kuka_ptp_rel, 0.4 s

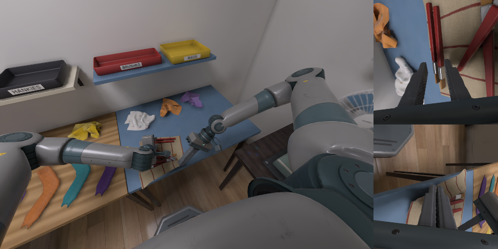R joints 85 56 -124 130 95 -22 -117, 378 -108 57, -11 71 -69, 18 70 69, 2. L joints 75 19 -115 124 15 -84 16, 554 -13 44, 70 -20 -69, -67 18 -73, 33. Torso joints 708. Base. Head -23 49. Camera 127 -31 649, 60 -25 -76, -38 -92 0

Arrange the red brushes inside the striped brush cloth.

R: GRIP(0.0)
L: PTP_REL {A1 4.73, A2 0.46, A3 3.65, A4 2.47, A5 13.89, A6 1.01, A7 -2.23}
